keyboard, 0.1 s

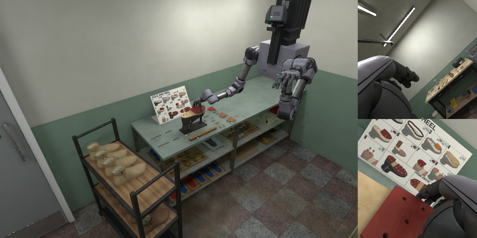R 144 1032 1783, -3 100 1, -54 -2 84, 96, tips 15 -15 122, 26 107 124, 5 107 125, -16 107 121, -39 99 105. L 504 499 1026, -40 75 -52, 63 64 44, 96, tips 15 12 123, 26 -105 124, 5 -106 125, -16 -106 122, -40 -102 103. Base. Camera 1232, -2 54 84, 100 3 0

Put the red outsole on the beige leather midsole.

R> f2 x4 middle 0 1 0 ring 0 -3 1
